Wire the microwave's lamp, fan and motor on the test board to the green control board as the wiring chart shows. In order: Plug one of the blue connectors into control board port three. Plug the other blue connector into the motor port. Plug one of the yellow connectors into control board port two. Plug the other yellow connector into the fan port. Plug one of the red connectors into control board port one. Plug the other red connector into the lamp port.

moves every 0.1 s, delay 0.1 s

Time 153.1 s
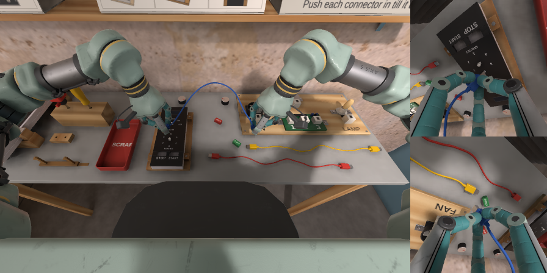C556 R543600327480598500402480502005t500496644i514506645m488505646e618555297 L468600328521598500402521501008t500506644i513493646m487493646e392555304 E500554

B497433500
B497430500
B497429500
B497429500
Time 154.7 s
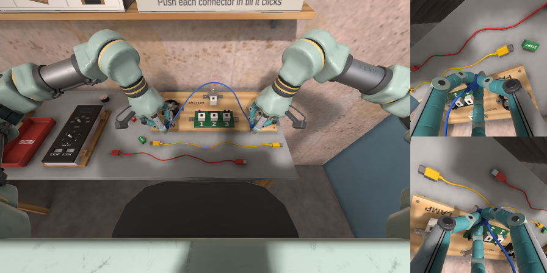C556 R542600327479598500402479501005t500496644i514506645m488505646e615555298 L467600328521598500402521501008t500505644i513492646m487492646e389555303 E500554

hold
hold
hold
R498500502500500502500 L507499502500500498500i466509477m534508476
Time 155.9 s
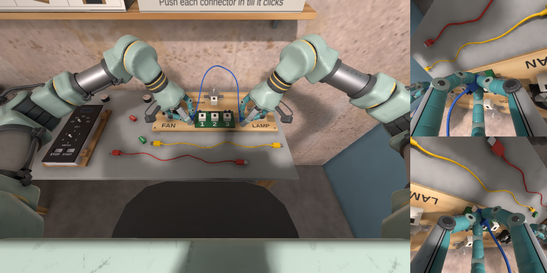C556 R535602337462593501407462500005t500496644i514506645m488505646e614563298 L487602338543590498410543501008t500505644i513492646m487492646e402568309 E500554

R481506526502500514500 L549508540500499480500
R486504519502500511500 L536508547500499484500
R491503513 L523508553500499488500
R495501508501500504500 L512507558501499492500
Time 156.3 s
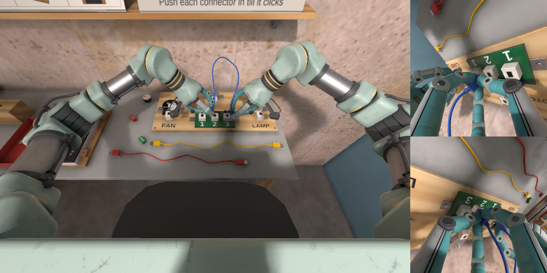C556 R528605346447585502415447499005t500496644i514506645m488505646e610570299 L505605350563578497422563500008t500505644i513492646m487492646e414577312 E500554

R497501507501500503500 L505507559501500494500
R499503511501500503500 L501507555501500496500
R500505515501500503500 L499506548501500497500
R500505517501500503500 L499504536501499498500t499493496
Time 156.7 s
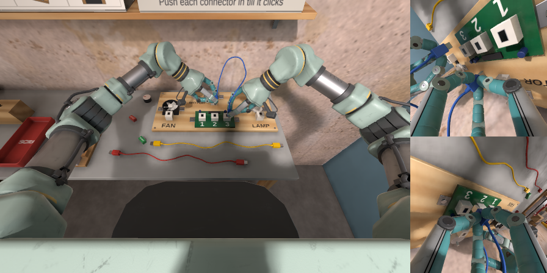C556 R527606350442582503418442498005t500496644i514506645m488505646e609572299 L510608370570571496429571500008t500505644i513492646m487492646e426575316 E500554

R500505515 L499502525i466509476
R499502510500500502500 L499500513
R499501504
hold
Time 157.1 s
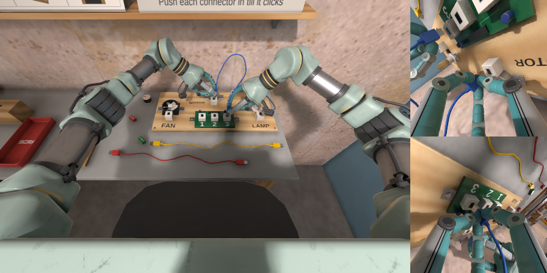C556 R527608355440580504420440498005t500496644i514506645m488505646e607573300 L510609380572570497430572500008t500505644i513492646m487492646e435571319 E500554

hold
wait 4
L499498497t499493496
Lt499493496m535509475
Lt499493496
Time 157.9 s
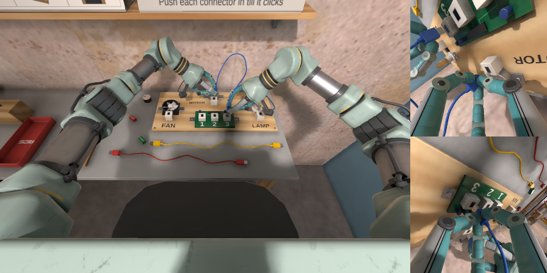C556 R527608356439579503421439498005t500496644i514506645m488505646e607573301 L510609381572570498430572500008t500505644i513492646m487492646e435571319 E500554

Lt499493496
Lt499493496
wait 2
R499500499 L498500498
R499501499501500502500 L498502498
R498503499 L497504498499500500500t499494497
R498504499501501503500 L497505498t499494497
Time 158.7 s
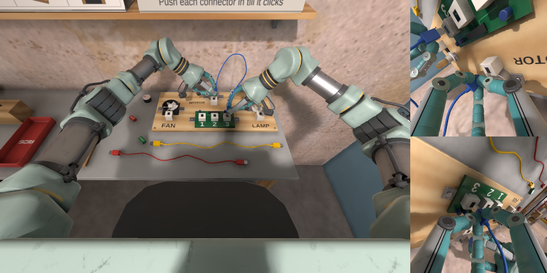C556 R527608356439579504421439498005t500496644i514506645m488505646e607574300 L510610381572570498430572500008t500505644i513492646m487492646e435572319 E500554

R499505499 L498505498
R499506499 L499506498
R499506499 L499505498
R499505499 L499505498
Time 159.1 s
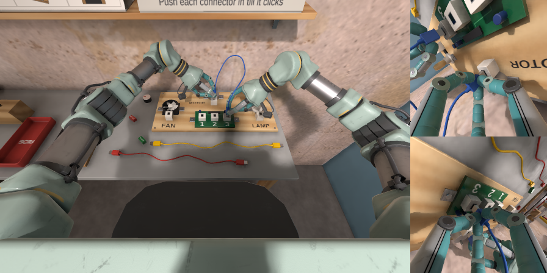C556 R526610356437578505422437498005t500496644i514506645m488505646e607576299 L509612381572570497430572499008t500506644i513492646m487492646e435572319 E500554

hold
L499502498500500501500t499494497
Lt499494497
Lt499494497
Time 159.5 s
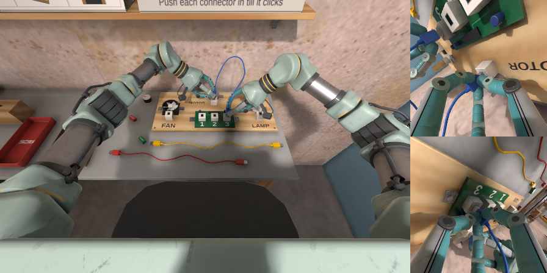C556 R526611356437577505422437498005t500496643i514506645m488505646e607576299 L509613381572570497430572499008t500505644i513492646m487492646e436573319 E500554

Lt499494497
Lt499494497
R498503499 L500503498t499494497
R498506499 L500505498t499494497
R498509499 L500509498t499494497
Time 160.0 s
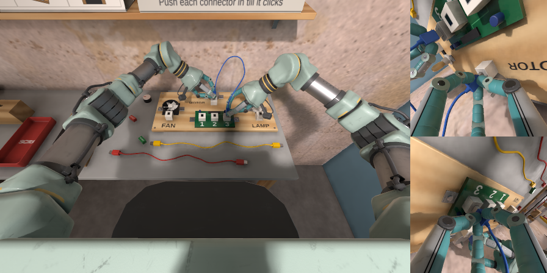C556 R526611356437577505422437498005t500497643i514506645m488505646e607576299 L509613381571570497430571499008t500505644i513491646m487491646e436572319 E500554

R498512498 L500512498500500500500t499495497
R498512498 L500512498t499495497
R498513499 L500513498t499495497
R498513499 Lt499496498
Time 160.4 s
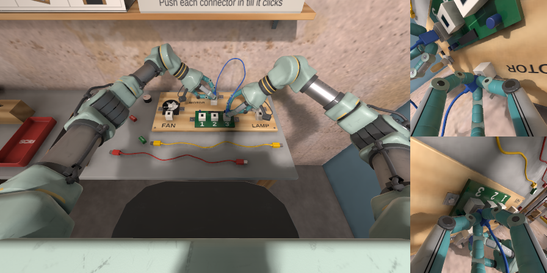C556 R527613357437577506423437498005t500497643i514507645m488506646e607577300 L509614382572569497431572500008t500504643i513490646m487490646e436573319 E500554

Rm536491473 Lt499496498
R497506499 L500509498t500485489i472519478m528519478
R497503499 L500506498
R498500499 L500503498
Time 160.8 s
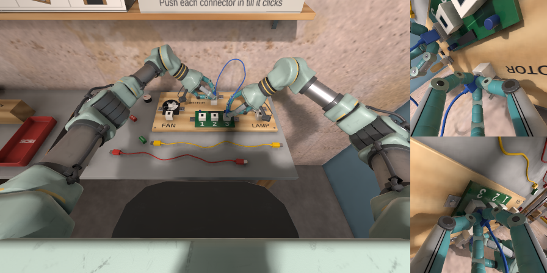C556 R527614357436577505423437498005t500497643i514507645m488506646e607578300 L509615382572569497431572500008t500503643i513491645m487491646e437574320 E500554

R498498499 L500497498i472515480m529515479
R498496499 L500495498
Li472512481m529512480
L499495497
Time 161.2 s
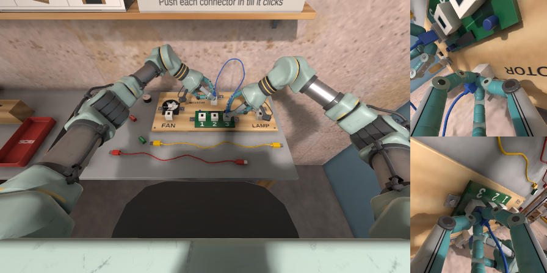C556 R527613356437577505422437498005t500497643i514507645m488506646e607577299 L509615381571570497430571499005t500503642i513494644m487494645e436574319 E500554

hold
hold
hold
Ri472489480m529490479 Lt500488492i478509487m523510486
Rt500501500i489497495m511497495 Lt500496497i492503496m509503496
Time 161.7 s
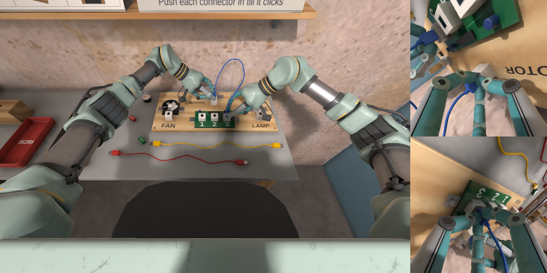C556 R526613356437578504422437498005t500496644i514506645m488505646e607577298 L509615380571570497430571499005t500503642i513495645m486495645e436574318 E500554

R499498499t500499500i500501500m500501500 Lt500501500i500499500m500499500
Rt500498500i501502500m499502500 L499497498t500502500i502499500m499498500
Rt500497500i502502500m498502500 Lt500502500i502498500m498498500
Rt500496500i502503499m497503499 Lt500503500i503497500m497497500
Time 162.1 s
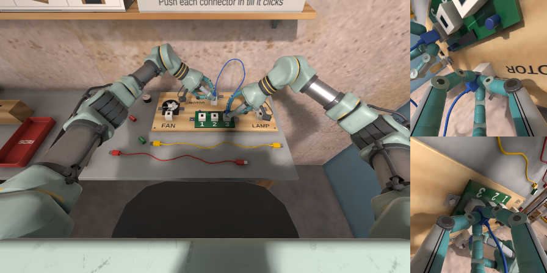C556 R527613356437578505422437498009t500495644i516507646m486505646e607577299 L509615380571570497430571499010t500506643i515494645m484494646e435573318 E500554

Rt500480502i511508500m489508500 Lt500519502i511491501m489492500
Rt500477502i513510501m487509501 Lt500522503i511492501m489492501
Rt500483502i509506501m492506501 Lt500525504i507495501m493494501
Rt500492501i502502500 Lt500524505m498497501
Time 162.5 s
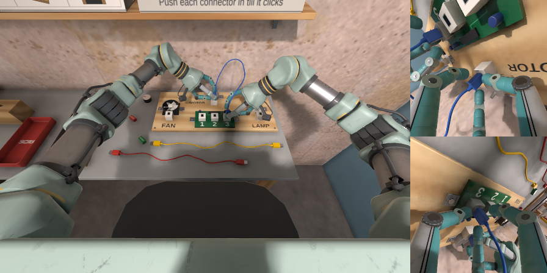C556 R526613356437578505422437498039t500475646i526515646m475513646e607577299 L509613381572570497430572499032t500516642i525487646m475487646e436573319 E500554

Ri498499500 Lt500524505i500499500
L499500498t500502501
R499498498 Lt500494500
Lt500492500
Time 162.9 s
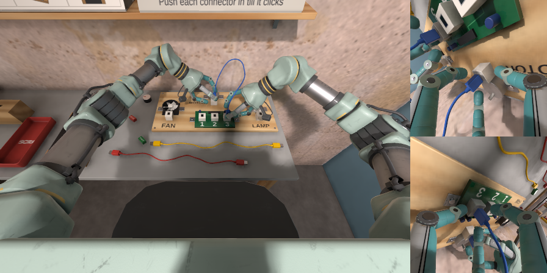C556 R526613356437578505422437498043t500471646i526515646m474514647e607577299 L509615381571570497430571499048t500537647i526486646m474485647e436573318 E500554

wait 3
R500499499
hold
R503497498 L500498498501500501500
R506495498500500501500 L501496498501500503500
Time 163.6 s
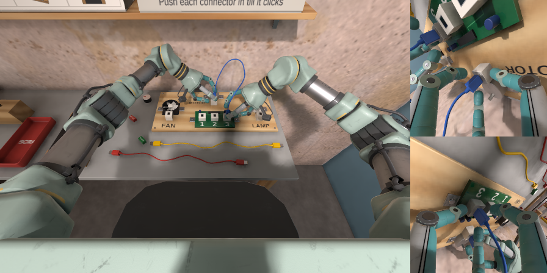C556 R527613356437578505422437498043t500471646i526515646m474514647e607577299 L509615381571570497430571499043t500529647i526485646m474485647e436573318 E500554

R510491497501500502500 L502494498502500505500
R513488497501500504500 L503492498502500506500
R512488497 L503493498502500506500
R510489497500500503500 L502494498502500505500
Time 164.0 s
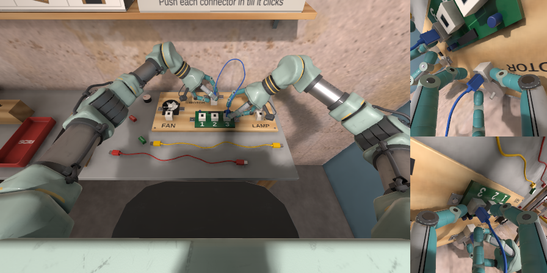C556 R529612356436577505423436498043t500471646i526515646m474514647e609577297 L509614381569572498428569500043t500529647i526485646m474485647e436572319 E500554

L501496498
R502496498
hold
L499498498
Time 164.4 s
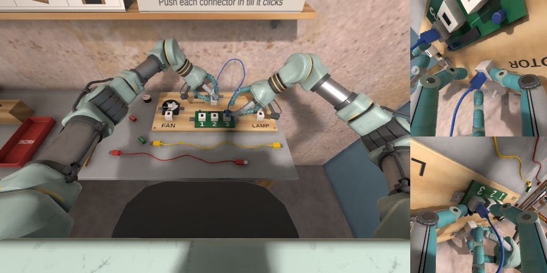C556 R532609355434575505425434498043t500471646i526514646m474514647e611576296 L510613381565576499424565501043t500529647i526485646m474485647e436570319 E500554

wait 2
L498498498t500495500i496502501m505503500
L498498498499500500500
Lt500495500i496502500m505503500
L498498499t500495500i495503500m505503500
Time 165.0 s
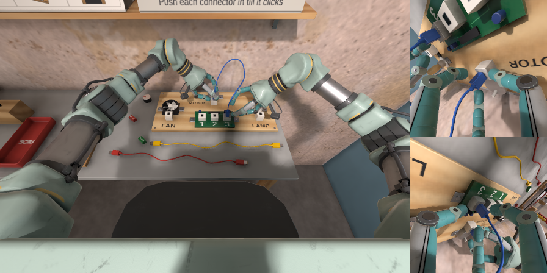C556 R532609355434575505425434498043t500471646i526515646m474514647e611576296 L510613381565576499424565501039t500527647i524486647m476486647e436570319 E500554

Lt500495500i495503500m505503500
Lt500499500i495503500m505503500
Lt500501500i495503500m505503500
Li495503500m505503500
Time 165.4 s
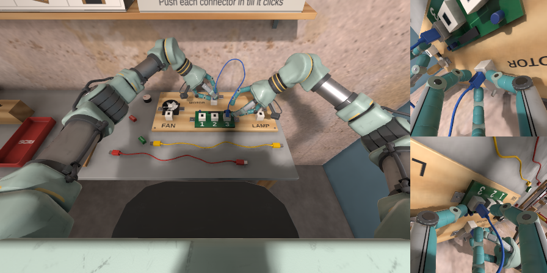C556 R532609355434575505425434498043t500471646i526514646m474514647e611576296 L510613381565576498424565501026t500522647i518490647m483490647e437570319 E500554

Li495503500m505503500
Lt500496499i496502498m504502498
Lt500488495i486508492m514507492
Lt500480490i476513483m524513483
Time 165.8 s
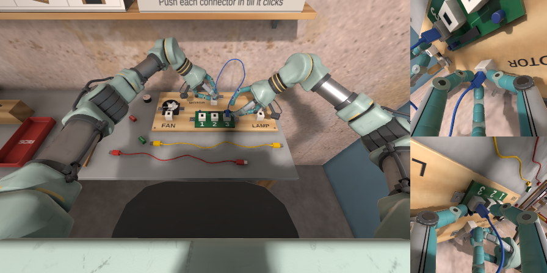C556 R532609355434575505425434498043t500471646i526515646m474514647e611576296 L510612381565576498424565501021t500523647i515492648m485492648e437570320 E500554

Lt500477487i469516476m530516476
Lt500481489i470515477
Lt500488493
hold
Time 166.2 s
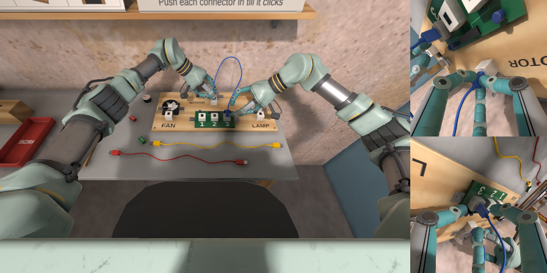C556 R532609355434575505425434498043t500471646i526514646m474514647e611576296 L510613381565576498424565501009t500509641i513496645m487496645e437570320 E500554

Li471513478
hold
hold
hold
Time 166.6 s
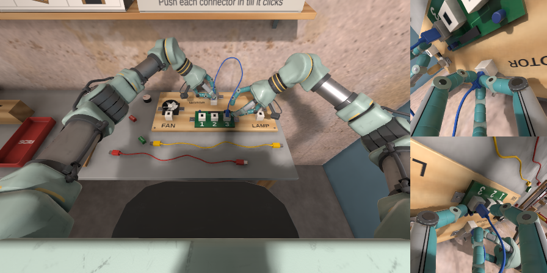C556 R532609355434575505425434498043t500471646i526515646m474514647e611576296 L510613381565576498424565501008t500509641i513496645m487496645e437570320 E500554

L500499498501500504500
L502500497501500507500
L502503497501500507500
L502506497t500489494i470512478m530512478
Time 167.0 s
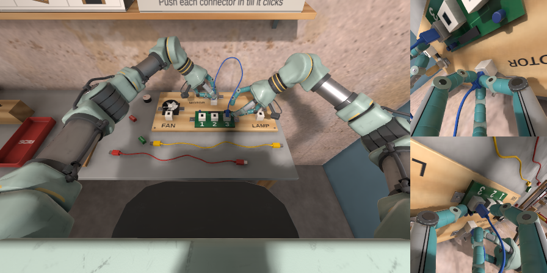C556 R532609355434575505425434498043t500471646i526514646m474514647e611576296 L510613381562579499421562501008t500509641i513496645m487496645e438569320 E500554

L501508498
L501508498
hold
hold
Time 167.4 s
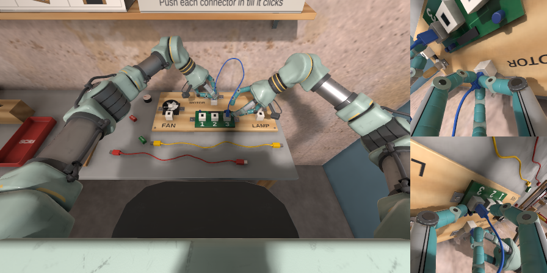C556 R532609356434575505425434498043t500471646i526514646m474514647e611576296 L510613381560580500420560502008t500508640i513495645m487496645e439568321 E500554

L501504498500500501500t500491495
L501501498
L500498498
L500496498
hold
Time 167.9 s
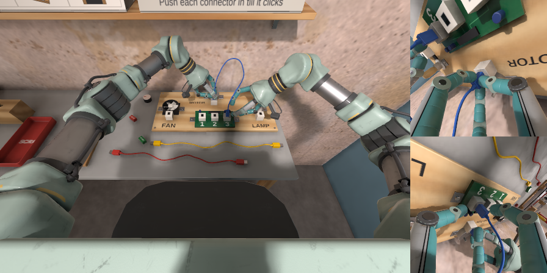C556 R532609356434575505425434498043t500471646i526515646m474514647e611576296 L510613381559580500420559502008t500508641i513495645m487496645e439568321 E500554

Lm531511478
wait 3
Lt500492496i476510485m524510485
Lt500497499i491503496m509503496
Lt500501500i501500500m499500500
Lt500502500i502499500m499499500
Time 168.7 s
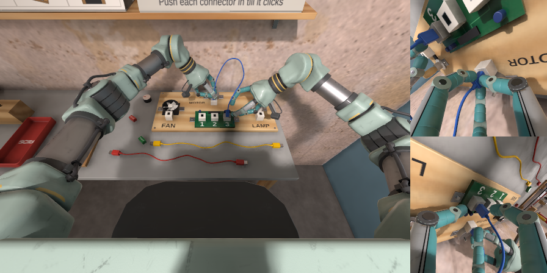C556 R532609355434575505425434498043t500471646i526514646m474514647e611576296 L510613381559581500419559501009t500509642i514496645m487496645e438567320 E500554

Lt500503500i502498500m498498500
Lt500504500i503498500m497498500
Lt500516503i510492500m489491500
Lt500517504i509492501
Lt500511503m493493500
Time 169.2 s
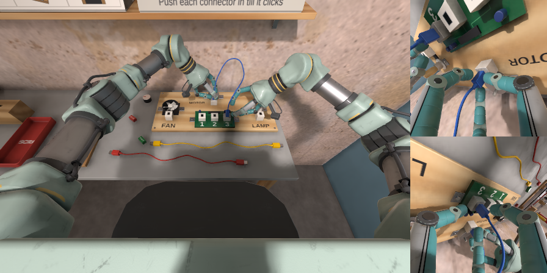C556 R532609355434575505425434498043t500471646i526514646m474514647e611576296 L511612381559581500419559502029t500521644i521491646m479491646e438567320 E500554

Lt500504502i503496501m497496501
Lt500501501i501498500
L498499498
L497499498t500501500
L494497498500500499500
L490495497
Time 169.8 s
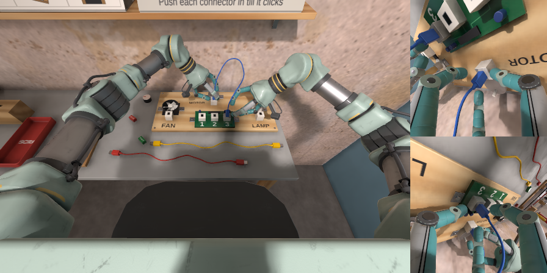C556 R532609355434575505425434498043t500471646i526515646m474514647e611576296 L510612381559581500419559502043t500529646i526486647m474485647e438567320 E500554

L484492496500500497500
R500498498 L479489495500500497500
R502496496 L472486489500500497500
R506493492500500499500 L467484482
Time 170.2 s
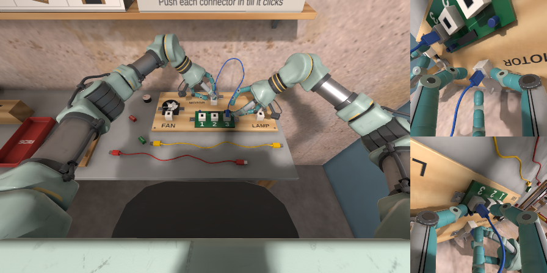C556 R532609355434575505425434498043t500471646i526515646m474514647e611576296 L508611380561580500420561501043t500530646i526486647m474485647e434568320 E500554

R511490487500500497500 L461484471500500500500
R515487482499500496500 L458484460500500502500
R516487477499500494500 L459486450500500504500
R515488474498500492500 L464488442500500506500e446504476
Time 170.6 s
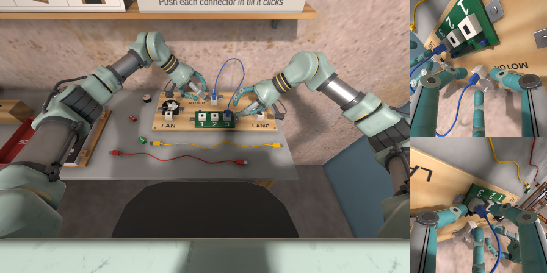C556 R535607352435576505424435498043t500471646i526514646m474514647e614574294 L496606373561579500421561501043t500530646i526486647m474485647e419568316 E500554

R512491471498500489500 L471492435499500509500
R510494470497500487500 L477495431499500511500
R509496470497500485500 L481497432499500512500
R509498472497500484500 L483498437499501514500
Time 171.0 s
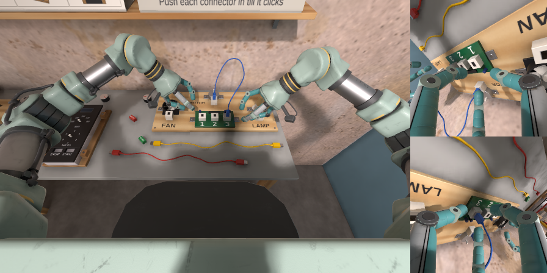C556 R539604345442581504419442499043t500471646i526514646m474514647e619570291 L486604358556583501417556501043t500530646i526486647m474485647e402569308 E500554

R510499476498500482500 L484500449499501516500
R512501481498500480500 L484501463499501519500
R513502486499500477500 L485503477499500522500
R515503490499500476500 L485504487500500524500
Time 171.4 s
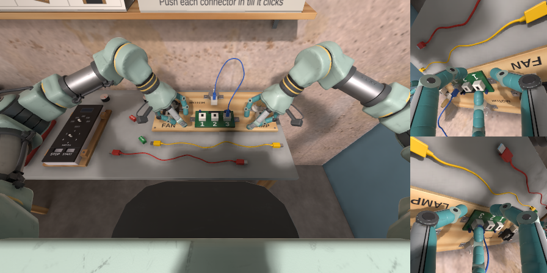C556 R543604336460591501409460501043t500471646i526515646m474514647e620564292 L480604338540591500409540501043t500530646i526486647m474485647e395565306 E500554

R515504492500500475500 L485504492500500525500
R516504493500500474500 L485504494500501526500
R516504493500500474500 L485504494500501526500
R516504493500501474500 L486504494500501526500
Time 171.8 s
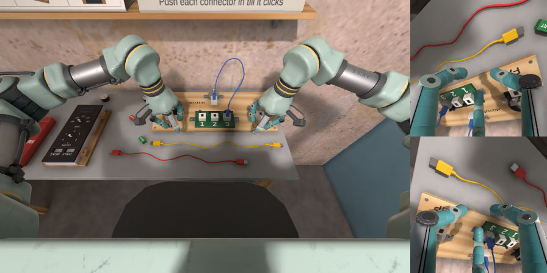C556 R549606333485599500401485501043t500471646i526515646m474514647e617557297 L474606335515599500401515502043t500530646i526486647m474485647e400556310 E500554

R516505493500501474500 L486505495500500526500
R516505493500501474500 L485505495500500526500
R516505493500500474500 L485505495501500526500
R516505493500500474500 L485506495501500526500
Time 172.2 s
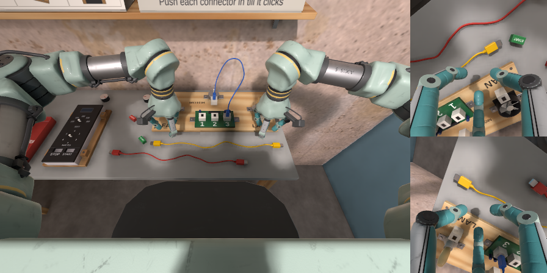C556 R554608332509600500400509502043t500471646i526515646m474514647e611550303 L469607333491600500400491502043t500530646i526486647m474485647e408548315 E500554

R515507492500500474500 L487508493501501526500
R513510491500501475500e465482520 L488511492500501525500
R510516489500501475500e462487521 L492516490500501524500
R507520487500501477500e461494520 L496520489500500523500
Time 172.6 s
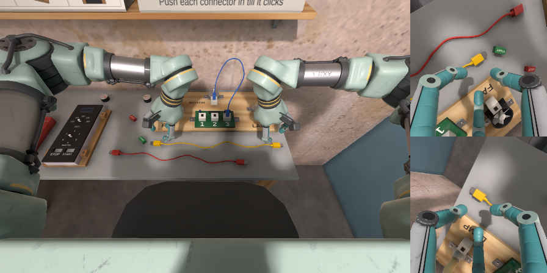C556 R560611329539592499408539502043t500471646i526514646m474514647e602544308 L464610332460592501408460503043t500530646i526486647m474485647e419542319 E500554

R504519488500500481500e465500517 L499520489501500519500
R503517490500500486500e471502513 L500517490501500514500
Re483502507 L500509493501500508500
R500504496
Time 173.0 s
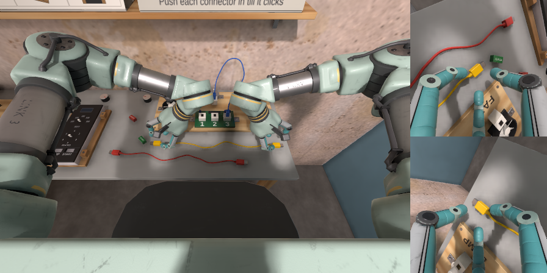C556 R563616326557582498418557502043t500471646i526514646m474514647e591542314 L462616329442582501418442503043t500530646i526486647m474485647e432543322 E500554

L500501497
hold
hold
hold
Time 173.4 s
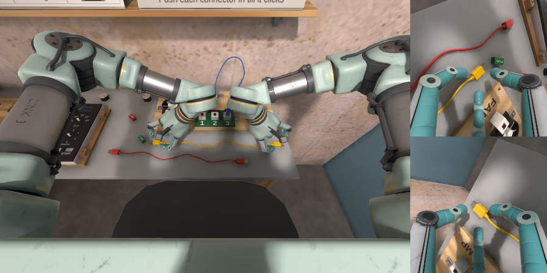C556 R563617325561579498421561502043t500471646i526514646m474514647e589541315 L462616328439579502421438502043t500530646i526486647m474485647e434542322 E500554

hold
hold
L500500500
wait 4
R503502499t500504500i496498500m504498500 L495502499t500496500i496502500m505503500
R507505499 L491505499
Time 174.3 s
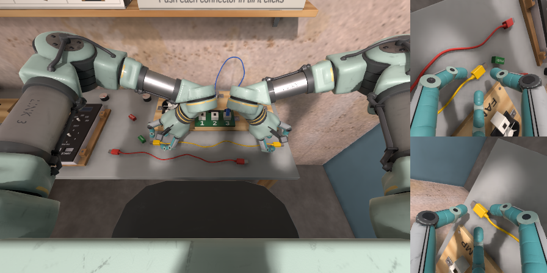C556 R563617325561579498421561502043t500471646i526514646m474514647e589541315 L462617328439579502421439502043t500530646i526486647m474485647e434542322 E500554

R510510499t500504500m504498500 L487510499t500496500i496502500m505503500
R511512499t500504500i496498500m504498500 L487513499t500496500i496502500m505503500
R508511499t500504500m504498500 L489512499t500496500i496502500m505503500
R505508499t500504500i497498500m504498500 L493509499t500496500i496502500m505503500
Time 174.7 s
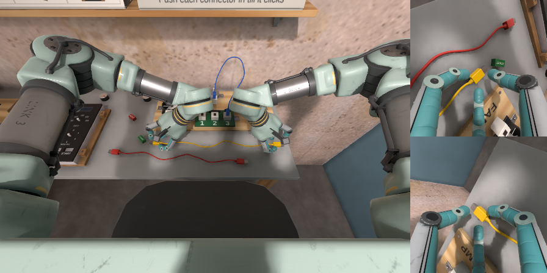C556 R565619325561579498421561502033t500476646i522512646m479512647e591543314 L459619328439579502421439502033t500525646i521488647m479489647e431544322 E500554

R502505499t500504500i496498500m504498500 L497505499t500496500i496502500m505503499
Rt500504500m504498500 Lt500496500i496502500m505502499
R501502499t500504501i497499501m504499501 Lt500496500i496501500m505502500
Rt500504500i497500501m504499500 L499501500t500496500i501498500m500499500
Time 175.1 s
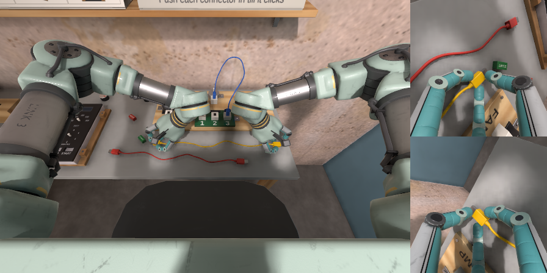C556 R566622325561579498421561502023t500480646i518509646m483509646e592544314 L458622328439579502421439502022t500520646i517491646m485492646e430546322 E500554

Rt500505500i499501501m502501500 Lt500496500
Rt500506500i501503501m499502501 Lt500496500m499498500
Rt500505500m499502500 Lt500496500i501497501
Rt500505500 L500500499t500496500i501497501
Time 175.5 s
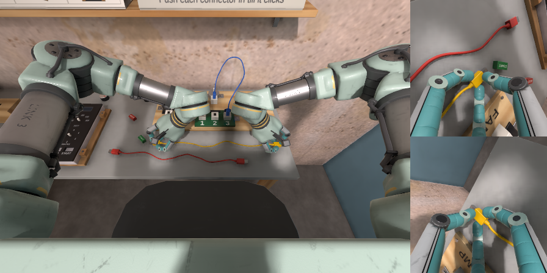C556 R567622325561579498421561502015t500487647i516507646m485507646e592544314 L458622329439579502421439502016t500515646i517492645m486493646e430546322 E500554

Rt500504498i494499498m506498498 Lt500496500
Rt500513492i483492491m518491490
Rt500510494i485493493m516493492 Lt500491495i489504495m512505494
Rt500510494i485494492 Lt500488493i484507492m516508491
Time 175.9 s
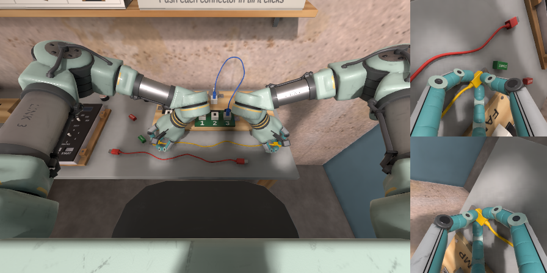C556 R567622325561579498421561502010t500490646i515506645m487506645e592545314 L458622329439579502421439502014t500511647i517492645m486493646e430546322 E500554

Rt500511494i485494492m516493492 Lt500492495i489505495m512506494
R500499499i484493492m517493491 L500499499t500492496i489504495m512505494
R500496499t500512493i483493491m518492490 L500497499t500492496i488504494m513505493
R500492499t500513493i482492490m519492489 L500492499i486505493m514505492
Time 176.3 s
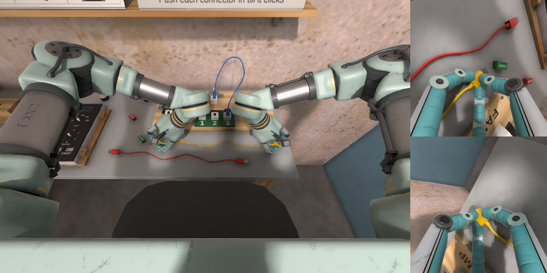C556 R567622325561579498421561503010t500490646i514506645m487506645e592545314 L458622329438579502421438502010t500509645i515494645m487495645e430546322 E500554

R500485499500500501500t500514492i481492489m520491488 L500486499500500499500t500491496i485505493m515506492
R499479498500500503500i480491488 L500479499500500496500t500493496i484506492m517506491
R498475498500500508500t500515491i479491487m522490486 L501476499500500492500i483507491m518507490
R498474498500499513500t500516491i478490487m523490486 L502474499500499486500t500493496i481507490m519507489
